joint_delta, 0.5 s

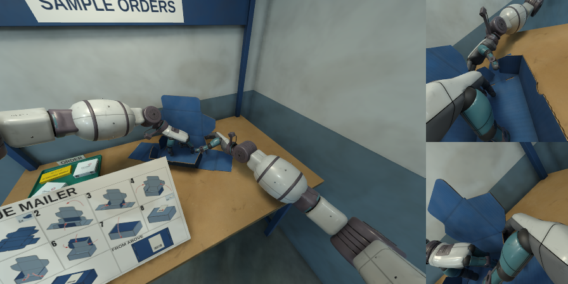R joints 67 29 -51 95 57 -28 75, 800 100 73, -1 96 -30, 99 -3 -12, 106, tips 21 -5 153, 30 121 155, 6 121 155. L joints 118 48 -109 85 125 -46 -60, 777 202 22, 1 0 -100, -20 98 0, 62, tips 22 -2 153, 21 -113 155, 9 -54 91. Torso joints 425. Base. Head 3 40. Camera 223 3 567, 77 4 -64, 5 -100 0

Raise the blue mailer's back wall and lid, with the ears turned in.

R544509470432790496214487t500511501i500499500m500495500 L449524552490560506421501t500500501i500499500m500500502 B500500500
